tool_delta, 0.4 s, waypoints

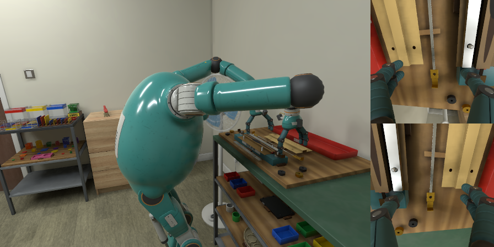R 452 368 849, 12 99 5, 93 -13 35, 112, tips 0 -65 146, 12 64 147, -12 64 147. L 391 368 1088, 13 99 2, -98 13 -12, 111, tips 0 65 145, 12 -63 146, -12 -64 146. Base. Camera 1280, -1 28 96, 100 4 0

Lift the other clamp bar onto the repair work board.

R507501502500500500501t500500500i500500500m500500500 L507499501500500499501t500500500i500500500m500500500 B501500500
